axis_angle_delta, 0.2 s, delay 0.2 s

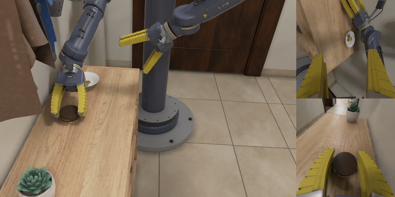R 770 -53 27, 81 36 -46, 41 -91 0, 63. L 501 58 132, 24 -72 -65, 20 -61 76, 110. Camera 1368 413 653, -76 -25 -60, -34 94 4

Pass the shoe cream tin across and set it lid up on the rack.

right position: 0.0 0.0 0.4; gripper: 4.9
left position: 0.1 0.1 0.0; rotation: 0.01 0.01 -1.00 0.5
